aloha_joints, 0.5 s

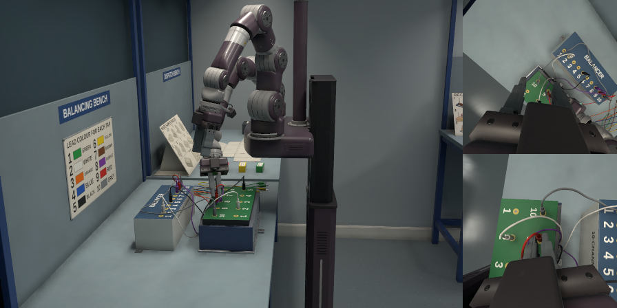R joints -64 47 27 76 -97 -22 62, 221 335 160, -15 55 -82, 97 26 0, 10. L joints 58 -13 33 117 13 30 -33, 246 445 339, 21 14 -97, 58 -82 1, 50. Torso joints 868. Base. Camera -30 1910 696, 12 -96 -24, -99 -12 -2
[1.016, -0.219, 0.581, 2.040, 0.223, 0.515, -0.580, 0.53, -1.122, 0.818, 0.465, 1.330, -1.691, -0.380, 1.084, 0.11, 0.868, 0.000, 0.000, 0.000]

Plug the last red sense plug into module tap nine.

[1.016, -0.219, 0.582, 2.040, 0.224, 0.514, -0.582, 0.53, -1.123, 0.835, 0.449, 1.343, -1.721, -0.368, 1.109, 0.00, 0.868, 0.000, 0.000, 0.000]
